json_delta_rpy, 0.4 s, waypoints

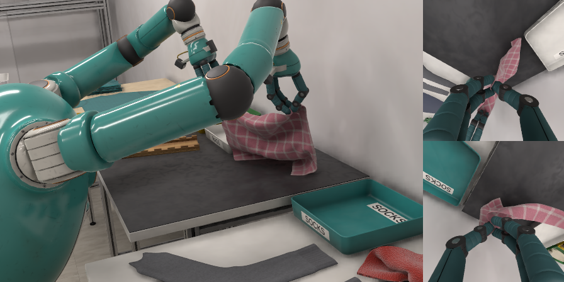R 633 -129 191, 28 17 -95, -61 79 -4, 0, tips 0 -9 145, 12 4 147, -12 3 147. L 527 41 207, 27 -31 -91, 76 64 1, 0, tips 0 6 146, 12 -7 148, -12 -3 146. Base. Camera 49 -1191 498, 32 90 -30, 93 -36 -8

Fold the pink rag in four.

{"right": {"position": {"x": -13.0, "y": 7.7, "z": 28.3}, "rotation": {"roll": 0.2, "pitch": -2.0, "yaw": 4.6}, "thumb": {"thumb_x": 0.0, "thumb_y": 15.9, "thumb_z": -7.9}, "index": {"index_x": 0.0, "index_y": -12.9, "index_z": -6.3}, "middle": {"middle_x": 0.0, "middle_y": -12.4, "middle_z": -6.1}}, "left": {"position": {"x": -52.6, "y": -16.6, "z": 24.5}, "rotation": {"roll": -0.8, "pitch": 1.5, "yaw": -0.4}, "thumb": {"thumb_x": 0.0, "thumb_y": -16.6, "thumb_z": -8.3}, "index": {"index_x": 0.0, "index_y": 14.3, "index_z": -6.6}, "middle": {"middle_x": 0.0, "middle_y": 11.9, "middle_z": -5.9}}}
